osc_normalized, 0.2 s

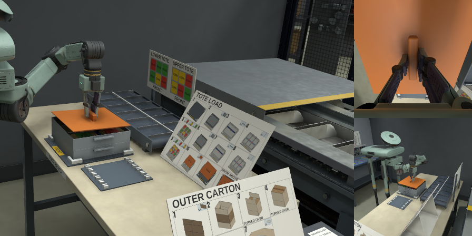R 501 -119 969, -3 -3 -100, 100 1 -3, 18. Base. Camera -117 -1600 1549, 54 77 -34, 84 -54 9

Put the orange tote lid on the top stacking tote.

[0.005, -0.003, -0.037, 0.000, 0.000, 0.000, 0.84, 0.000, 0.000, 0.000]
